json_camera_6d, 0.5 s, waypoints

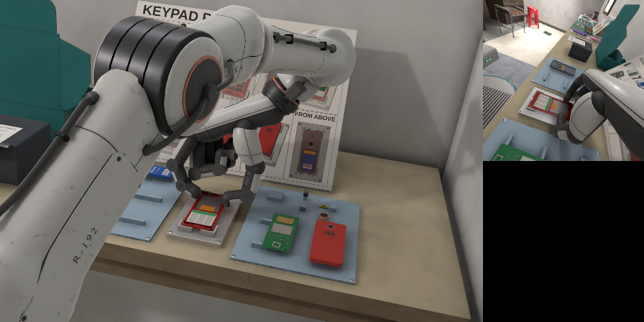R -51 67 958, -16 97 15, -96 -19 21, 20, tips 24 37 154, 24 93 156, 9 64 89, -14 60 80, -31 60 72. Base. Camera 486, 10 -90 -42
{"arm": {"position": [-0.051, 0.067, 0.958], "rotation": [-0.233, 0.113, -0.966, -0.959, -0.195, 0.208], "gripper": 0.020, "thumb": [0.024, 0.037, 0.154], "index": [0.024, 0.093, 0.156], "middle": [0.009, 0.064, 0.089], "ring": [-0.014, 0.060, 0.080], "little": [-0.031, 0.060, 0.072]}, "base": [0.000, 0.000, 0.000]}

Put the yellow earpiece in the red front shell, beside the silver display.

{"arm": {"position": [-0.039, 0.053, 0.951], "rotation": [-0.233, 0.113, -0.966, -0.959, -0.195, 0.208], "gripper": 0.019, "thumb": [0.024, 0.038, 0.154], "index": [0.024, 0.094, 0.156], "middle": [0.009, 0.063, 0.100], "ring": [-0.014, 0.058, 0.088], "little": [-0.030, 0.056, 0.080]}, "base": [0.000, 0.000, 0.000]}
